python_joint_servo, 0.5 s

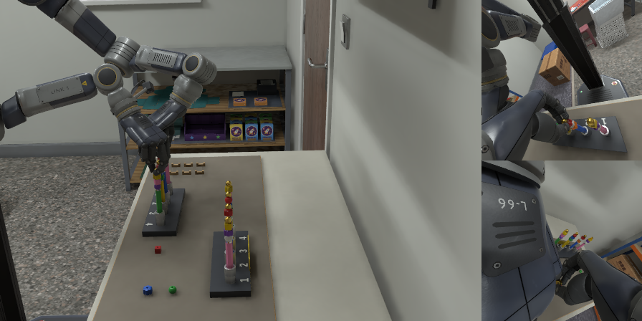R joints 73 -24 -93 100 -53 -77 52, 414 -82 939, 0 0 -100, 82 -58 0, 4, tips 15 37 124, 24 56 125, 5 55 125, -10 42 56, -22 42 51. L joints 9 47 -59 59 73 -104 -113, 412 30 939, 0 0 -100, 90 43 0, 4, tips 15 -38 124, 24 -58 125, 6 -56 125, -10 -42 56, -22 -42 51. Torso joints 729. Base. Camera 631 -1271 1462, -1 92 -39, 100 0 -3
right.servo_j([1.276, -0.418, -1.625, 1.747, -0.923, -1.336, 0.901])
right.gripper.move(0.004)
right.move_thumb(0.015, 0.037, 0.124)
right.move_index(0.024, 0.056, 0.125)
right.move_middle(0.005, 0.055, 0.125)
right.move_ring(-0.010, 0.042, 0.056)
right.move_little(-0.022, 0.042, 0.051)
left.servo_j([0.153, 0.829, -1.023, 1.023, 1.270, -1.819, -1.966])
left.gripper.move(0.004)
left.move_thumb(0.015, -0.038, 0.124)
left.move_index(0.024, -0.058, 0.125)
left.move_middle(0.006, -0.056, 0.125)
left.move_ring(-0.010, -0.042, 0.056)
left.move_little(-0.022, -0.042, 0.051)
torso.move(0.729)
base.move(0.000, 0.000, 0.000)

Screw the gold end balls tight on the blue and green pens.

right.servo_j([1.269, -0.414, -1.621, 1.748, -0.920, -1.336, 0.900])
right.gripper.move(0.000)
right.move_thumb(0.015, 0.042, 0.123)
right.move_index(0.024, 0.054, 0.124)
right.move_middle(0.006, 0.052, 0.124)
right.move_little(-0.021, 0.041, 0.052)
left.servo_j([0.154, 0.827, -1.020, 1.022, 1.269, -1.816, -1.962])
left.gripper.move(0.000)
left.move_thumb(0.014, -0.045, 0.122)
left.move_index(0.023, -0.053, 0.124)
left.move_middle(0.006, -0.053, 0.124)
left.move_ring(-0.010, -0.043, 0.056)
left.move_little(-0.021, -0.041, 0.051)
